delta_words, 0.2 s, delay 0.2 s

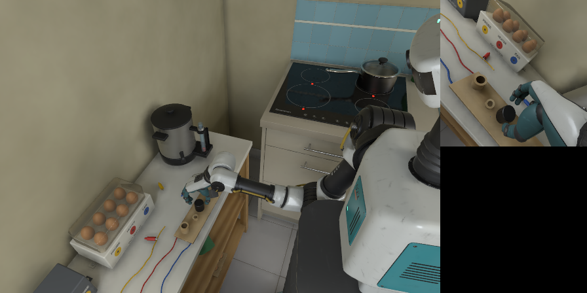R -135 887 643, 0 100 0, -99 0 16, 47, tips 15 16 125, 24 78 125, 6 78 125, -10 40 66, -22 39 59. Base. Camera 945, -4 69 72, 100 6 0

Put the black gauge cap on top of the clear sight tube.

R down 17 tipaway 0 close 1t500499500i500499500m500499500r500500501l500500501 B500500500
